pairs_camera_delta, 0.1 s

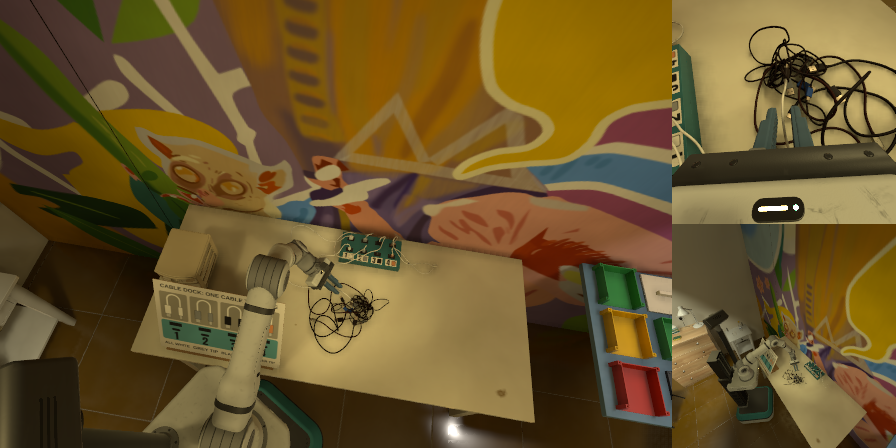R 5 238 1468, 65 63 43, -45 77 -46, 16. Base. Camera 2194, 6 -48 -87

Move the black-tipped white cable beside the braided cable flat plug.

position x=+2 y=+0 z=+1 rotation rx=-1.5 ry=-0.3 rz=+1.8 | base forward=+0 left=+0 turn_left=+0.0
